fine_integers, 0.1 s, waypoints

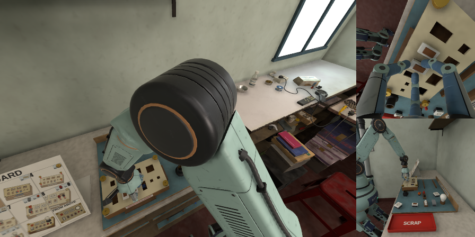R 319 278 92, 3 1 -100, 100 7 3, 28, tips 0 -21 145, 20 11 146, -20 10 146. Base. Camera 50 180 732, 67 -26 -70, -36 -93 0
31879,27845,9183,21264,22907,435,2757,0,-2099,14524,1954,1054,14552,-1973,1008,14607,0,0,0

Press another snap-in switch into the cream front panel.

31880,27864,10418,21274,22912,399,2855,0,-2199,14524,1943,1063,14544,-2073,1108,14608,67,-63,0
